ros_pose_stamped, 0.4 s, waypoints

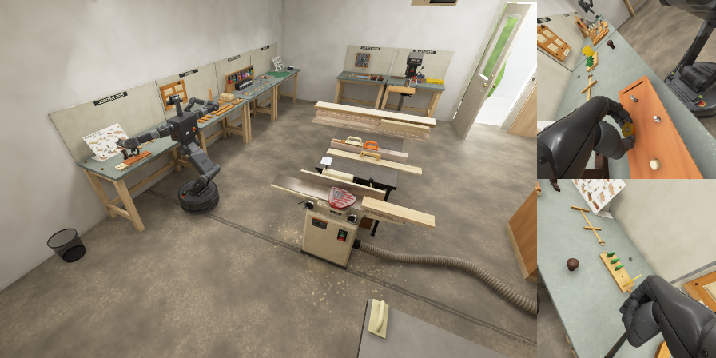R 337 -429 1067, 0 0 -100, 88 47 0, 0, tips 21 44 80, 17 48 125, 6 44 75, -10 40 67, -22 38 60. L 387 395 905, 1 0 -100, -7 100 0, 18, tips 15 -33 123, 23 -67 125, 5 -65 124, -10 -43 56, -22 -42 51. Base. Camera -1996 1816 2289, 37 -71 -59, -89 -45 -1
right_pose: {position: {x: 0.3367, y: -0.4292, z: 1.0668}, orientation: {x: -0.513, y: -0.859, z: 0.000, w: 0.002}}
right_gripper: {position: 0.0000}
right_thumb: {thumb_x: 0.0213, thumb_y: 0.0444, thumb_z: 0.0800}
right_index: {index_x: 0.0171, index_y: 0.0484, index_z: 0.1247}
right_middle: {middle_x: 0.0062, middle_y: 0.0438, middle_z: 0.0746}
right_ring: {ring_x: -0.0098, ring_y: 0.0404, ring_z: 0.0666}
right_little: {little_x: -0.0222, little_y: 0.0383, little_z: 0.0601}
left_pose: {position: {x: 0.3869, y: 0.3954, z: 0.9054}, orientation: {x: -0.036, y: 0.999, z: 0.000, w: 0.003}}
left_gripper: {position: 0.0183}
left_thumb: {thumb_x: 0.0148, thumb_y: -0.0328, thumb_z: 0.1233}
left_index: {index_x: 0.0231, index_y: -0.0670, index_z: 0.1250}
left_middle: {middle_x: 0.0053, middle_y: -0.0652, middle_z: 0.1241}
left_ring: {ring_x: -0.0101, ring_y: -0.0426, ring_z: 0.0561}
left_little: {little_x: -0.0218, little_y: -0.0417, little_z: 0.0512}
base: {forward: 0.0000, left: 0.0000, turn_left: 0.000}

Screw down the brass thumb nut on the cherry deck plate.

right_pose: {position: {x: 0.3375, y: -0.4298, z: 1.0671}, orientation: {x: -0.512, y: -0.859, z: 0.001, w: 0.003}}
right_thumb: {thumb_x: 0.0214, thumb_y: 0.0444, thumb_z: 0.0804}
right_index: {index_x: 0.0176, index_y: 0.0485, index_z: 0.1246}
right_middle: {middle_x: 0.0063, middle_y: 0.0437, middle_z: 0.0750}
right_ring: {ring_x: -0.0097, ring_y: 0.0403, ring_z: 0.0669}
right_little: {little_x: -0.0222, little_y: 0.0383, little_z: 0.0600}
left_pose: {position: {x: 0.3873, y: 0.3934, z: 0.9055}, orientation: {x: 0.424, y: 0.906, z: 0.001, w: 0.001}}
left_gripper: {position: 0.0037}
left_thumb: {thumb_x: 0.0158, thumb_y: -0.0416, thumb_z: 0.1213}
left_index: {index_x: 0.0231, index_y: -0.0629, index_z: 0.1240}
left_middle: {middle_x: 0.0053, middle_y: -0.0621, middle_z: 0.1230}
left_ring: {ring_x: -0.0106, ring_y: -0.0422, ring_z: 0.0565}
left_little: {little_x: -0.0211, little_y: -0.0409, little_z: 0.0518}
base: {forward: 0.0000, left: -0.0002, turn_left: 0.000}
